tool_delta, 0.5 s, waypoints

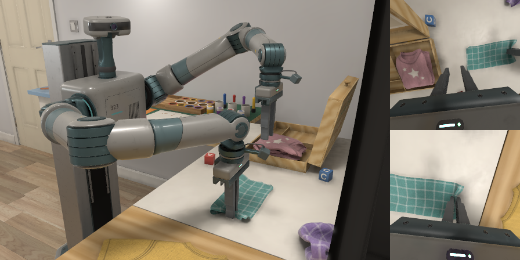R 97 535 823, 3 100 4, -52 5 -85, 8. L 236 395 1066, 0 100 -1, -52 0 -85, 36. Base. Camera 549, 0 33 94, 100 1 0

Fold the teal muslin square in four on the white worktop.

R500494503500500500501 L500500500
